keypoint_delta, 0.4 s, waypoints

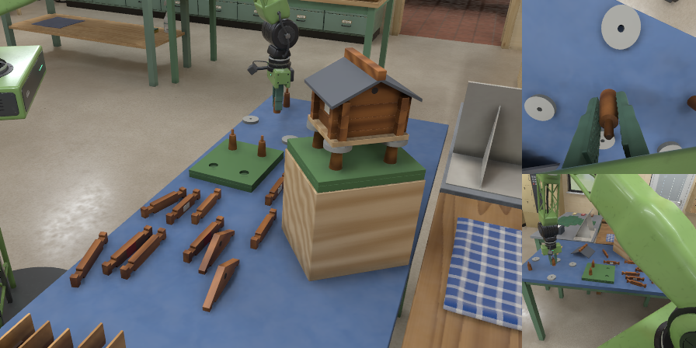R 64 624 1528, 0 100 0, -21 0 98, 21. Base. Camera 676, 1 49 87, 100 -2 0

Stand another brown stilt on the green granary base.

R462472365497500509501500490 B500500500
